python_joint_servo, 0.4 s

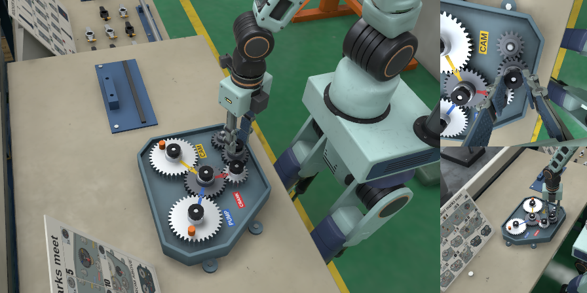R joints -12 9 -19 146 6 26 -127, 298 -32 101, 0 -1 -100, -91 -42 0, 31. Torso joints 405. Base. Camera 605 551 828, -27 -60 -75, -94 34 7
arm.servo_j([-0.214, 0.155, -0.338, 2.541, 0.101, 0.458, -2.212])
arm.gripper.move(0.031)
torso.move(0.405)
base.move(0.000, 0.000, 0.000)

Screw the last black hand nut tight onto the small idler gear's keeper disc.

arm.gripper.move(0.046)
